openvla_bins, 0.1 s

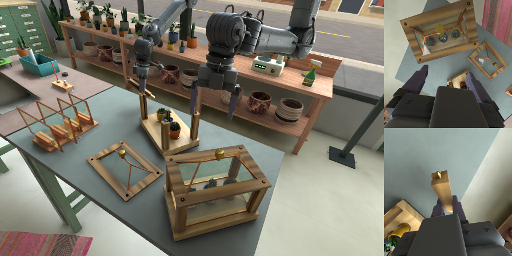R -259 -210 1061, -17 78 60, -7 -62 78, 23. L 55 -46 571, -10 87 48, -98 -16 9, 94. Base. Camera 607, 8 -79 -61

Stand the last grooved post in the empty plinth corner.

137 130 122 126 115 133 0 128 128 128 128 128 128 255 128 128 128
